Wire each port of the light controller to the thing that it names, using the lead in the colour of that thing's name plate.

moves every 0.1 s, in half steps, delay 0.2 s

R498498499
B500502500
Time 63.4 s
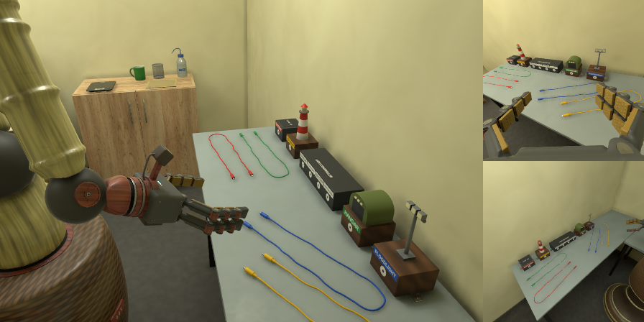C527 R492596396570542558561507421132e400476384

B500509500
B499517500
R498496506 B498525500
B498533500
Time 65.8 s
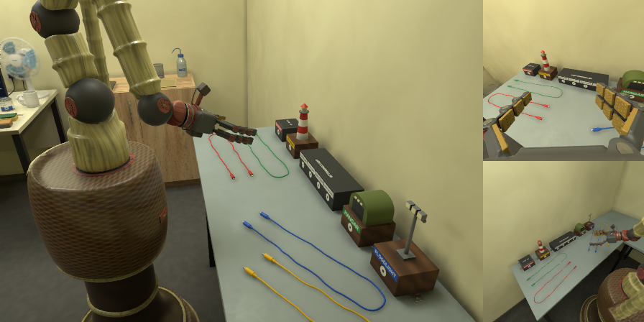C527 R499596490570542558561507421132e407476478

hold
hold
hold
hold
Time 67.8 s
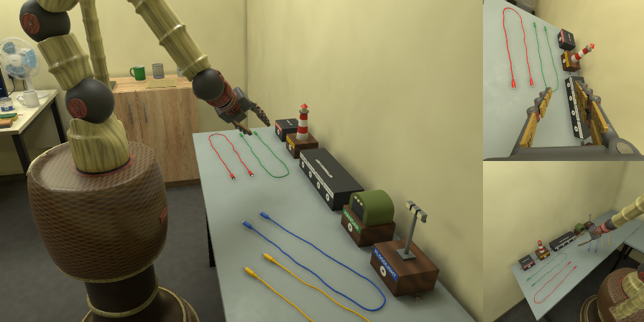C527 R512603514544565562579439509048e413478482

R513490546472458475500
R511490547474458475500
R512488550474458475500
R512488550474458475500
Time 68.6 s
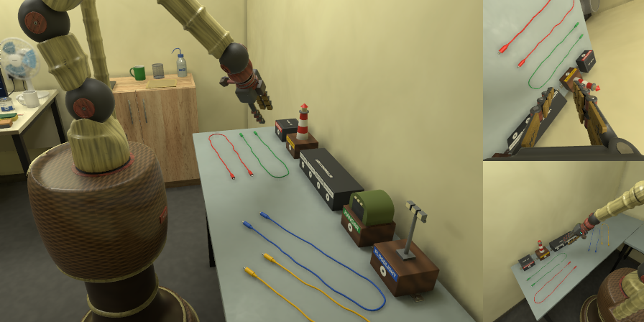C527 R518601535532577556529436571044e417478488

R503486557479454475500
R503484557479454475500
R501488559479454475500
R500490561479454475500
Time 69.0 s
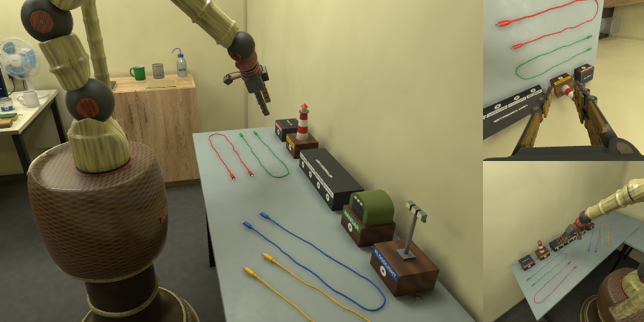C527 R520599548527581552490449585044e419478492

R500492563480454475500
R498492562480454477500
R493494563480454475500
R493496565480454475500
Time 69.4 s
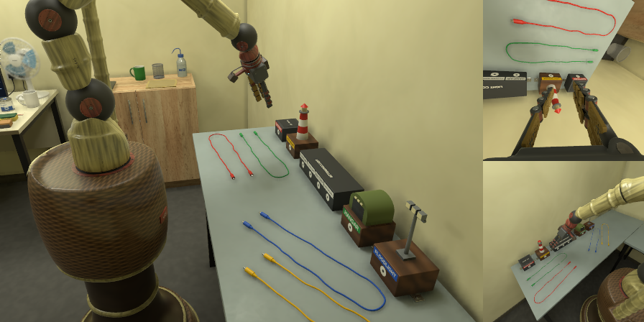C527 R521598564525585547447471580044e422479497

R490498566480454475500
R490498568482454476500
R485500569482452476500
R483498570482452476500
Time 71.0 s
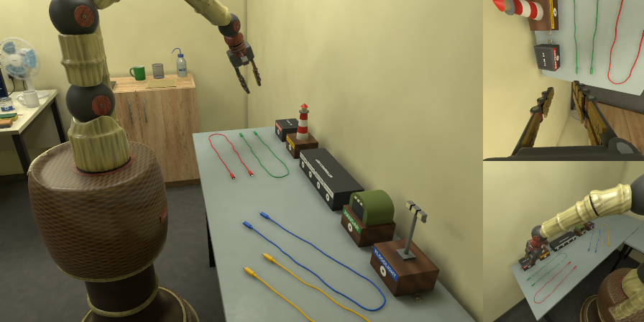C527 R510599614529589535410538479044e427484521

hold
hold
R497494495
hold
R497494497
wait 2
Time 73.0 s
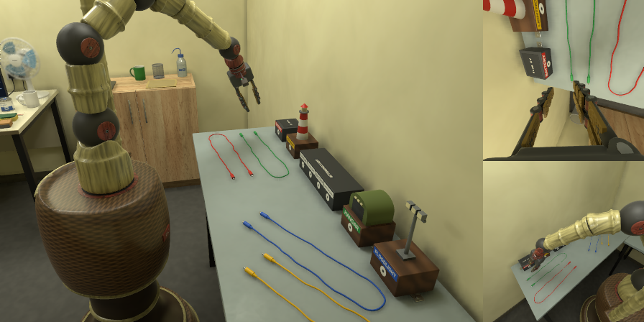C527 R510620614529589535410538479044e427503521

R497536497e505546506
R497538497e505544506
R499536498e506542506
R498532499e506540506
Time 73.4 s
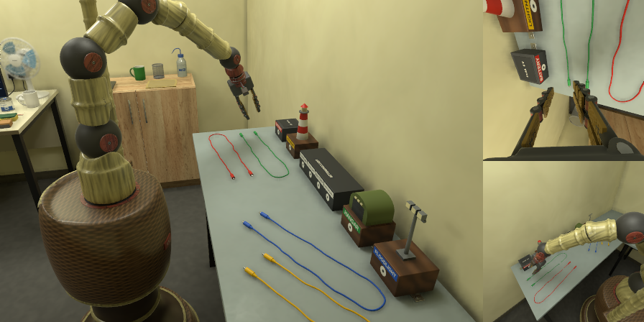C527 R510628614529589535410538479044e427512521

R498530499e505540506
R496528499e503540505
R497522497e501538502
R499508498
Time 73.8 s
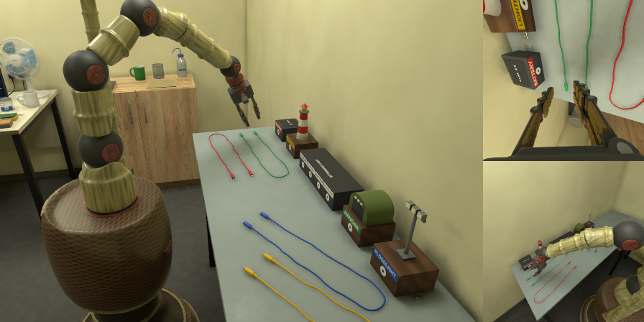C527 R510637614529589535410538479044e427521521

hold
hold
hold
hold
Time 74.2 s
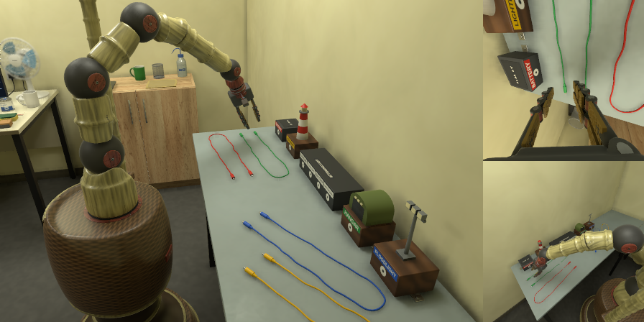C527 R510639614529589536410538479044e427525521

R501502504498498499500
R505504510495498503500
R510508514491500508500
R514508517486500512500
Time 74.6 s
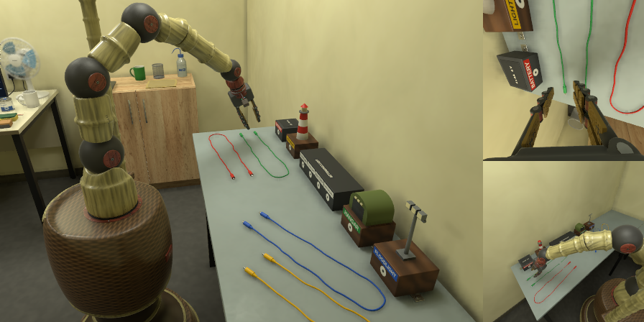C527 R510640614529589535410537478044e427525522

R515510519480500517500
R514512521475500520500
R513516521475500520500
R511516518475500520500
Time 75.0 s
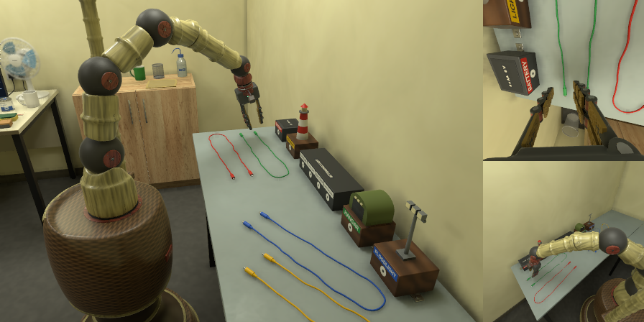C527 R514643619518596523407524474044e435530530

R508516515478500516500
R504516514481500513500
R500518513486500510500
R501518511494500506500
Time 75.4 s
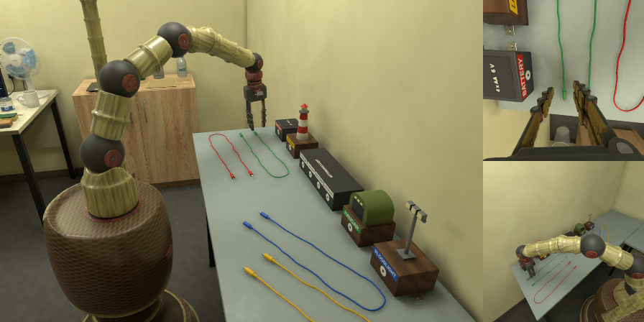C527 R516647623504600505405505471044e446540543

R500514506
R498506501
R496500499
R498498499
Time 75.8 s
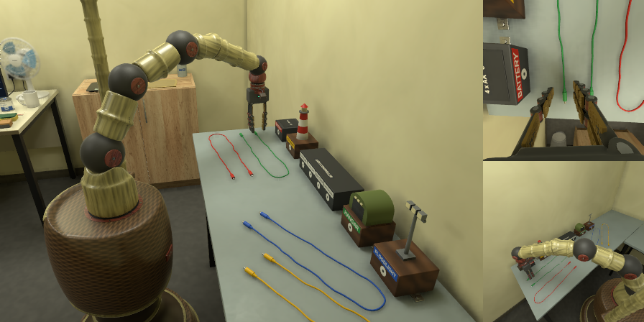C527 R517651625500600500404500471044e450547549

hold
hold
hold
hold
hold
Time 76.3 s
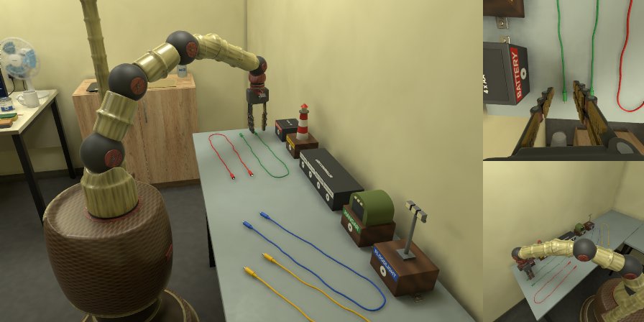C527 R517652625500600500404500471044e450547549

R494504505500500500482
R491512510
R490522512500498500500
R493524508500496500500
R497520503
R498510501
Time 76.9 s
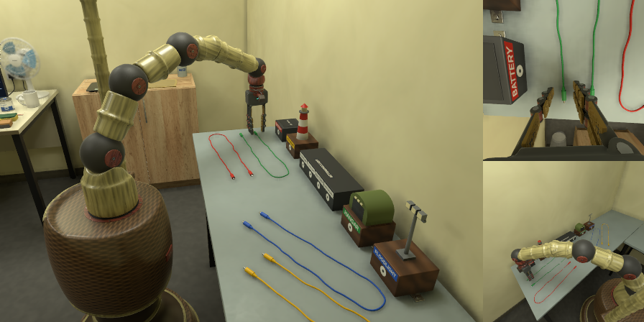C527 R516655627500600500405500470044e450549551

R496502499501500498500
hold
hold
hold
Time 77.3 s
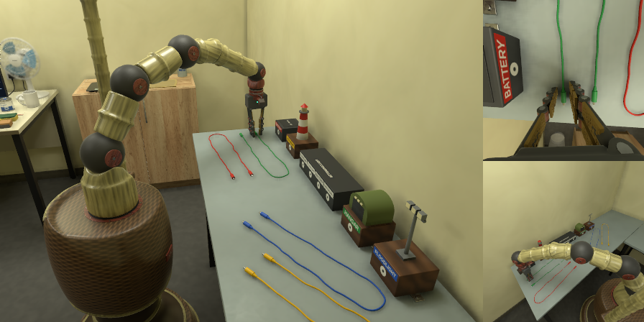C527 R515658628500600500405500469027e451551552

R499498498
hold
R499498498500500500474
hold
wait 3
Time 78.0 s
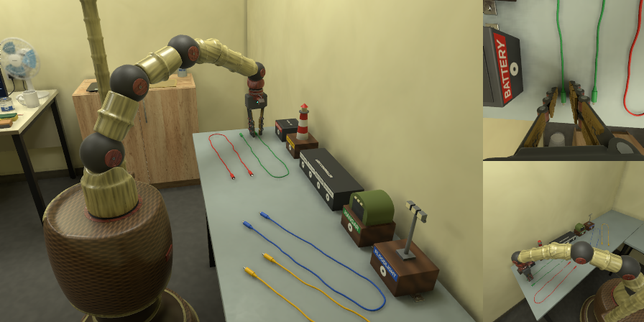C527 R515658628500600500405500469026e451551552

hold
hold
R498498499
hold
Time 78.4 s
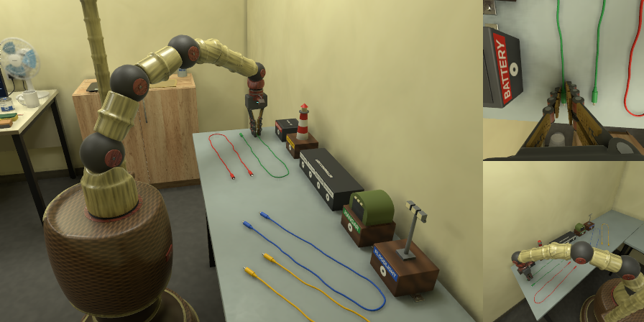C527 R515659628500600500405500469011e451551552

R498500499
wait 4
R497486497
R497474495
R498458485506502495500
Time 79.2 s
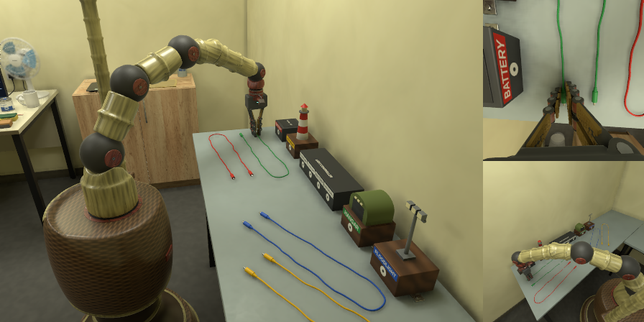C527 R515659628500600500405500469010e451551552

R499450475511506493500
R500450466517510486500
R500462460522514484500
R498472458525516480500
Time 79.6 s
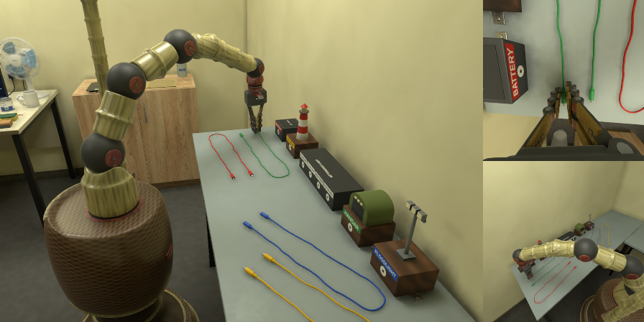C527 R516652626503600504404504471010e448545547

R498476458525518480500
R499480456526522483500
R502482453526524485500
R502484444522526490500
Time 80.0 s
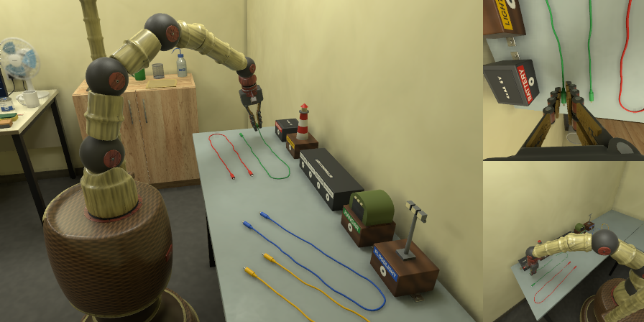C527 R516646617519596520404522485010e438532532

R505482437518532497500
R507484423513540506500
R508486413511544512500
R510488405511548512500
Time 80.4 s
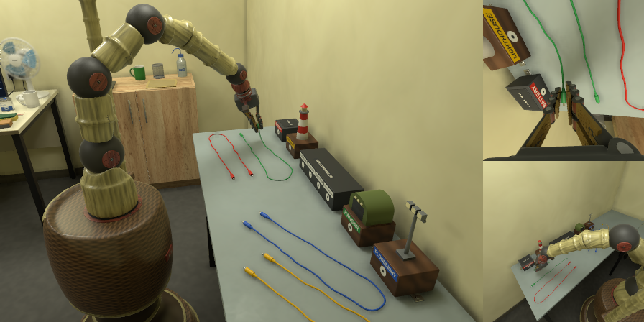C527 R517642605532590531405530510010e430525520

R510490400511550512500
R508494398510552514500
R508498398510552514500
R510502399511552512500
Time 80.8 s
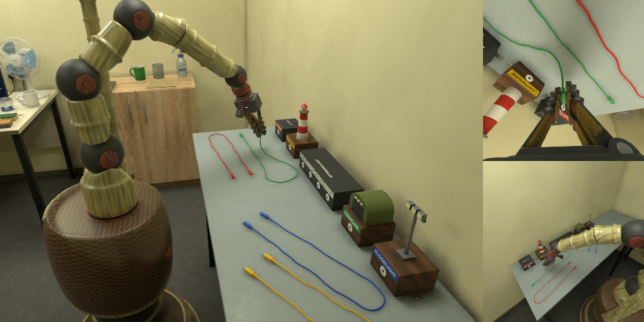C527 R519640585535590528413519546010e425521510

R511504403512550510500
R509506411510546509500
R508508419507542512500
R511510430504536522500
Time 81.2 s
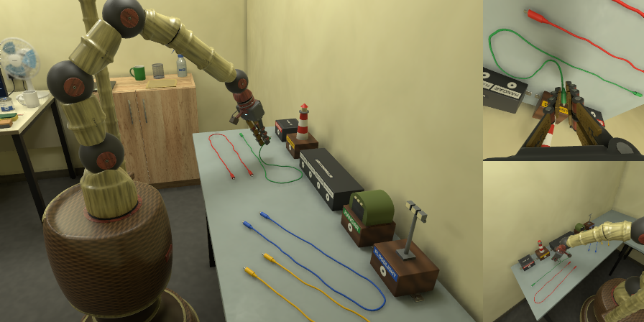C527 R522641563536590523436506577010e421519502

R515514438503532532500
R519516445501528538500
R519518451498522539500
R520524456497518537500
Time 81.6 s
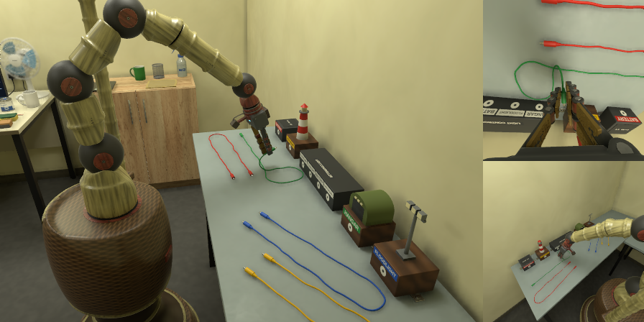C527 R524644548527595517461494592010e425519500

R523528459498514533500
R527526473500508521500
R529520486499504510500
R523510494
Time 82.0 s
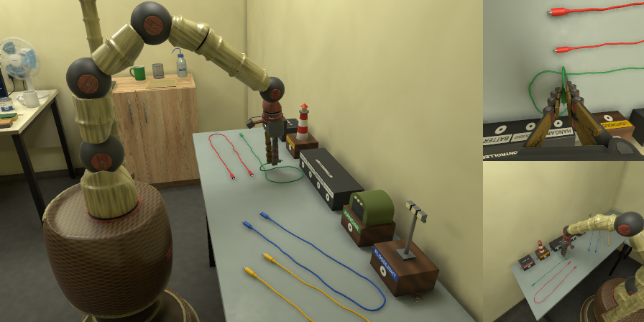C527 R529649538501599514477486596010e442524501

R516502501
R510498501
R506496500
hold
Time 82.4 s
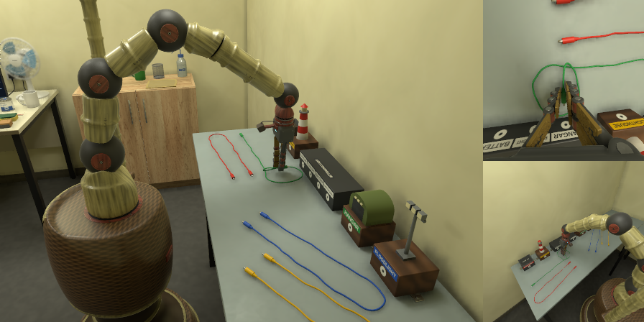C527 R535653537496599514480486597010e450528502

hold
hold
hold
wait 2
R508496502
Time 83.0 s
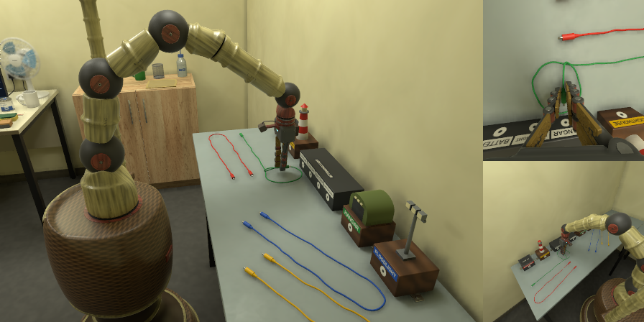C527 R536653537497599514479486597010e451529502

R519494506500502500500
R533494510
R538494512500502500500
R533494508
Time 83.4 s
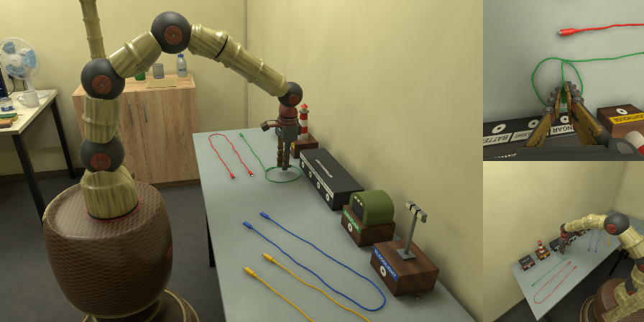C527 R539653538497599514480486597010e453530502

R526494504
R516494501
R512496502
R512496502501500498500
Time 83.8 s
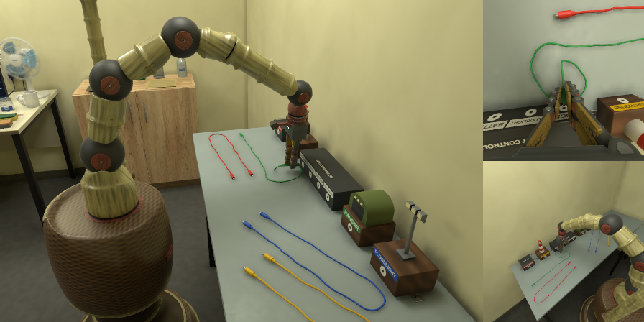C527 R546652540496599514481486597010e458533504

R512496502
R514492502501502496500
R518490503502502494500
R516488503502500492500
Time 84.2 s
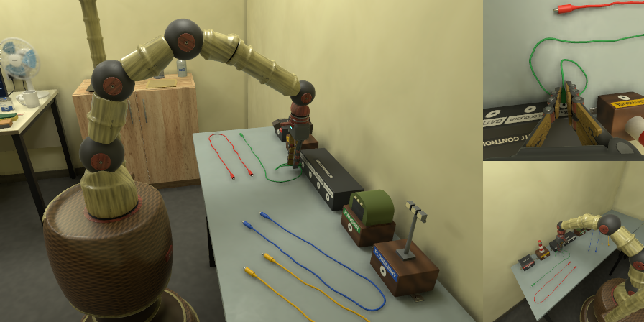C527 R549653540496599514481486597010e460535505

R518488503
hold
hold
hold
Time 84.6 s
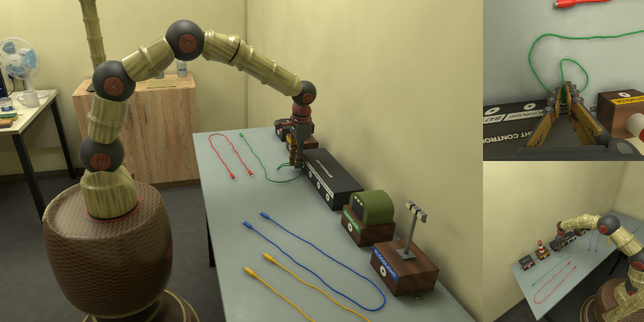C527 R550653541497599514481486597010e461535505

R506492500501500496500
R502496501501500498500
R496498499
R494498498500500500500
R494498498
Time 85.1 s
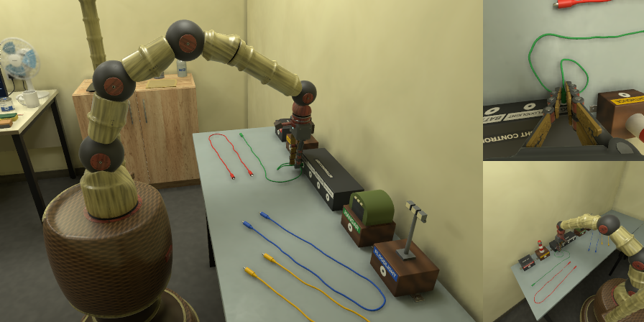C527 R550653541497599514481486597010e461535505

hold
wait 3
R494498498499500502516
hold
hold
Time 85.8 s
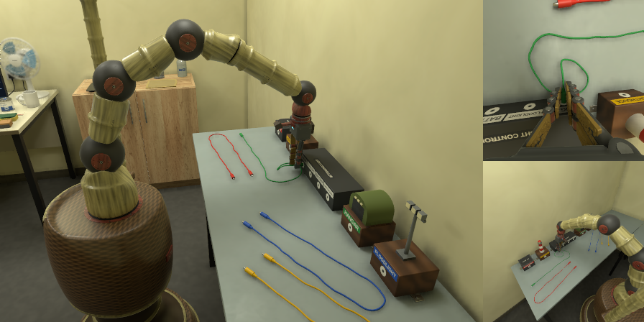C527 R550653541497599514481486597010e461535505

R494498498502500501500
hold
hold
hold
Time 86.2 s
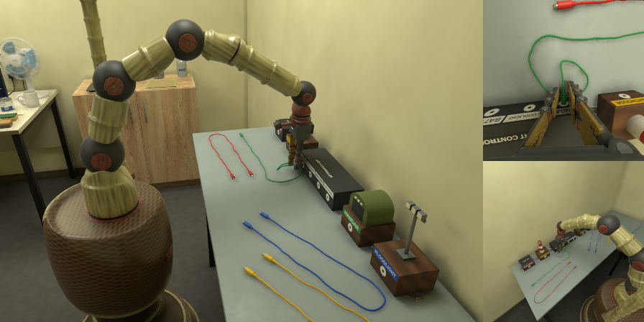C527 R549653541497599514481486597024e461535505

hold
R494484498
R487472500499500498500
R476460509500498492500
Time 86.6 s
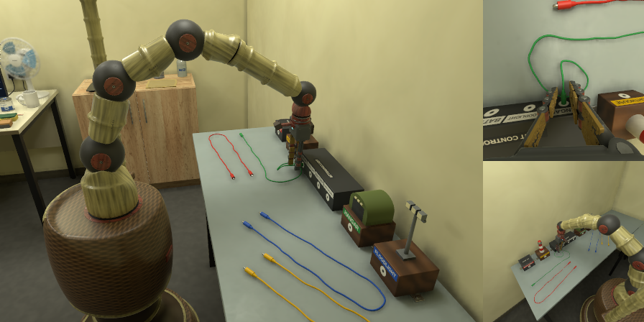C527 R549653540496599514481485597026e461535505

R464458520500494485518
R462464530501488475500
R460476536502484467500
R462486536501480463500
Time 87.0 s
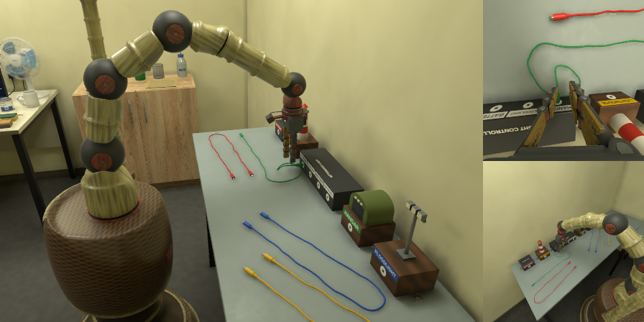C527 R544645544505599514477487596026e453529504

R464488537499478462500
R462490543498472466500
R459490552497466470500
R458490560494462479500
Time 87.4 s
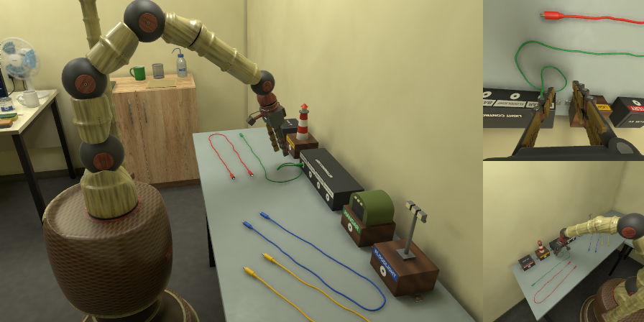C527 R536643552529594517459497591044e435522503

R456490568490458486500
R453492578488452490500
R449494583488446492500
R448494587486444491500
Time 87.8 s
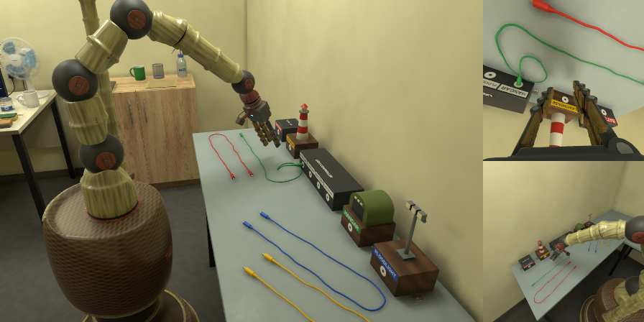C527 R527642567538590521434510575044e426520505

R448496587486446490500
R448498587488446490500
R451496585488446490500
R456498576488452492500
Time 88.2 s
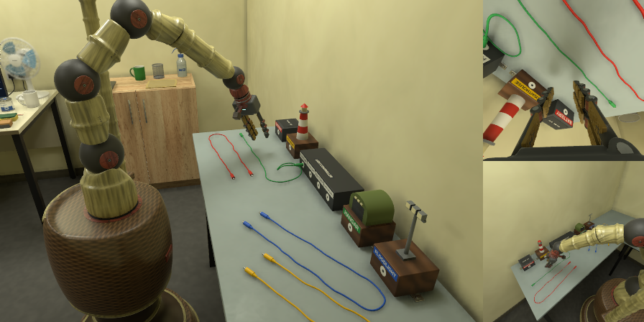C527 R516642586534590527411522540044e424521510

R463500566489458496500
R470500558484464505500e523520542
R473502553476468511500e533526556
R478502550472472516500e540532567
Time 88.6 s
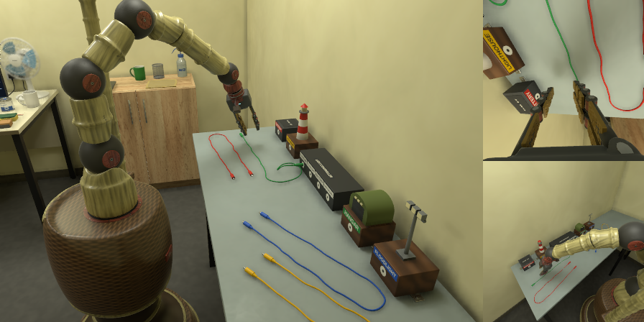C527 R507642602528592528404528505044e425522516

R480504544471476518500
R481510542473480521500
R481514540475482520500
R483522536483488516500
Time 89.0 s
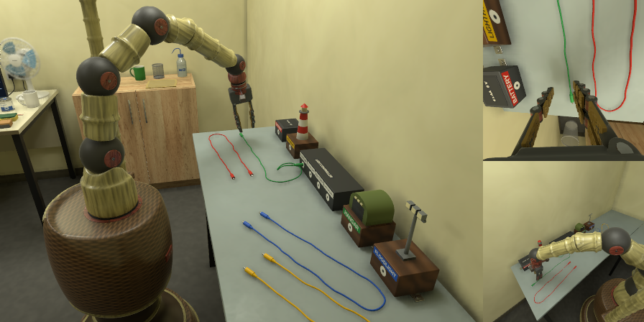C527 R503643612513598514403516482044e432528529

R485528529489492509500
R489524515
R493516508
R495508503
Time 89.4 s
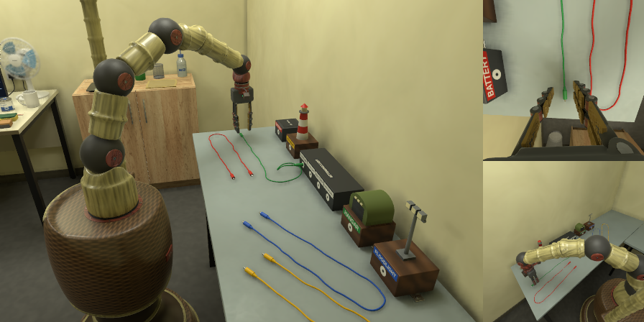C527 R500650621500600500404500470044e439537543

R498504501
hold
hold
hold
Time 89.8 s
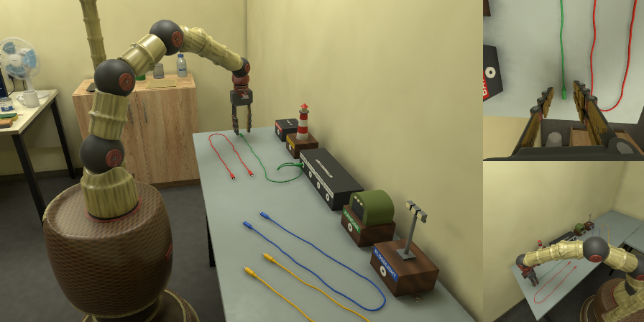C527 R499652622500600500404500471044e440539544

hold
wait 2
R496506501500500500482
R494514505500498500500
R494520505
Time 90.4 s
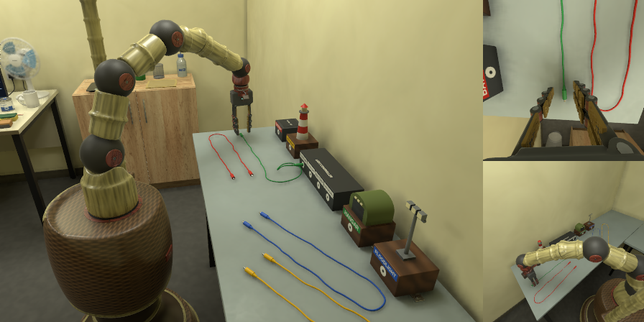C527 R499652622500600500404500471044e440539544

R497520503500498500500
R496516501
R498510499
hold
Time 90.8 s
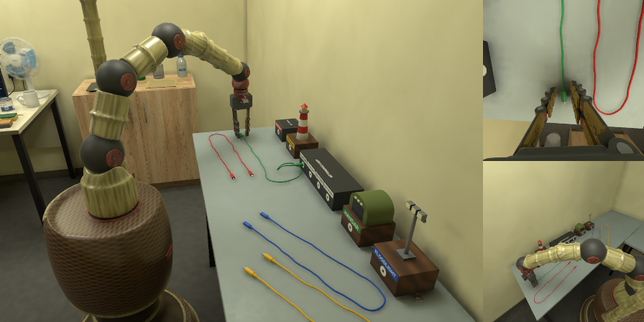C527 R499657623500600500405500469028e441541546

R499500498
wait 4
R499500498500500500474
R499498498
hold
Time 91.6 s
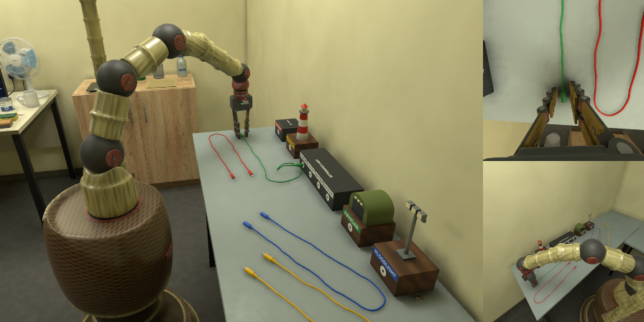C527 R499658623500600500405500469027e441542547

hold
hold
hold
hold
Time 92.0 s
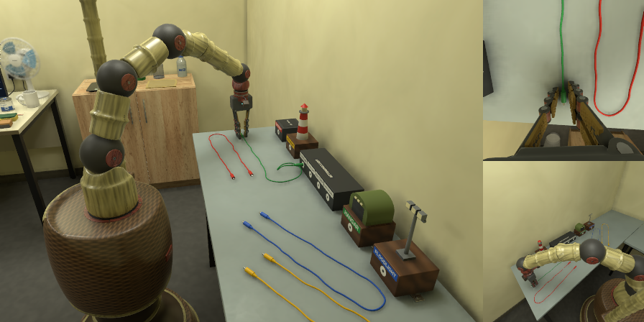C527 R499658623500600500405499469018e441542547

R496496499
R496498499
hold
R499500498
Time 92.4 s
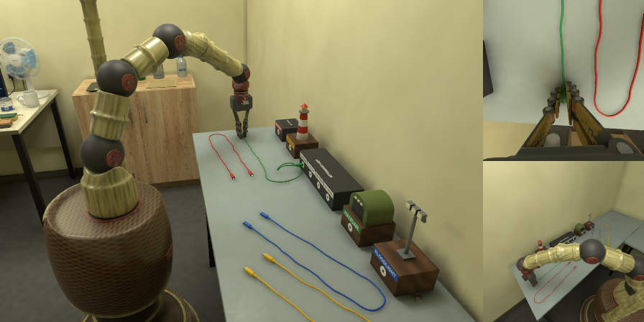C527 R499659623500600500405500469010e441542547

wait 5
R499486496
R501474490501500498500
R506456473503502497500
R509448450507504496500
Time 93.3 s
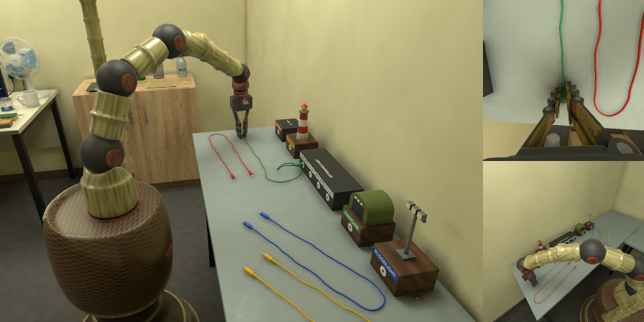C527 R499658623500600500405500469010e441542547

R514450433513506491500
R515462423515510486500
R513472424518512482500
R512478428520514481500
